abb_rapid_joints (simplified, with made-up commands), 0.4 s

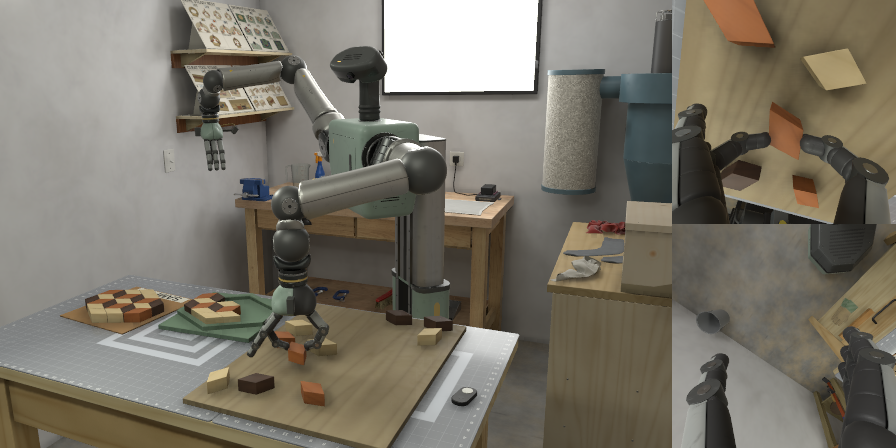R joints -11 137 2 93 -74 45 15, 446 -532 1274, 0 0 -100, 0 100 0, 126, tips 0 -75 145, 23 74 147, 0 74 147, -23 74 147. L joints 116 78 -126 95 -79 4 82, 446 537 1012, 0 0 -100, -91 41 0, 29, tips 0 26 129, 23 -89 140, 0 -21 130, -23 -92 138. Torso joints 836. Base. Camera 749 1695 1570, -32 -92 -23, -94 33 -2
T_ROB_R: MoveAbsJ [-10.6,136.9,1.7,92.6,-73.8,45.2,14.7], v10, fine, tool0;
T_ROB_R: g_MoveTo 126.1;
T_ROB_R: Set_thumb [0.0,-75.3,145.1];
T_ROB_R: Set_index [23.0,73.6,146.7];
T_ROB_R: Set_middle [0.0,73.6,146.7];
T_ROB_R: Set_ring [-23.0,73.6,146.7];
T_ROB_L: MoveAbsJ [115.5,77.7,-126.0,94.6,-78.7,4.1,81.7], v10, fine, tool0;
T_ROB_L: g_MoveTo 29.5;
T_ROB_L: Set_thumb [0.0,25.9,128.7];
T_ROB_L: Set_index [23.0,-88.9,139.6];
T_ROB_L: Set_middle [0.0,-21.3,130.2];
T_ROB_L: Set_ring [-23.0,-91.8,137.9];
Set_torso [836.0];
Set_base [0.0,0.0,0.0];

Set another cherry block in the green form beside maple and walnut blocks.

T_ROB_R: MoveAbsJ [-10.7,136.9,1.8,92.5,-73.8,45.3,14.7], v10, fine, tool0;
T_ROB_L: MoveAbsJ [117.5,75.8,-122.8,99.9,-82.7,5.1,78.2], v150, fine, tool0;
T_ROB_L: g_MoveTo 14.6;
T_ROB_L: Set_thumb [0.0,21.9,127.7];
T_ROB_L: Set_index [23.0,-85.9,141.6];
T_ROB_L: Set_middle [0.0,-16.3,129.2];
T_ROB_L: Set_ring [-23.0,-87.2,140.8];
